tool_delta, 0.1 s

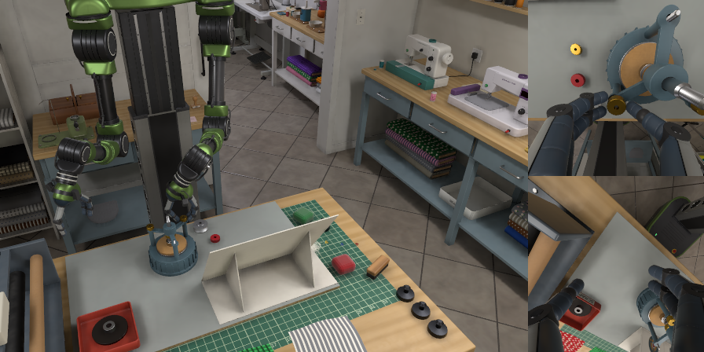R -609 900 1101, 0 100 1, 38 -1 93, 90, tips 0 -54 146, 12 53 146, -12 53 147. L -285 970 1212, 1 100 1, -95 1 -31, 25, tips 0 23 145, 12 -19 147, -12 -20 146. Base. Camera 1971, 0 55 83, 100 0 0

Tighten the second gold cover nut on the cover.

R500500500500500500501t500500500i500500500m500500500 L501501500499500434493t500497500i500504500m500504500 B500500500
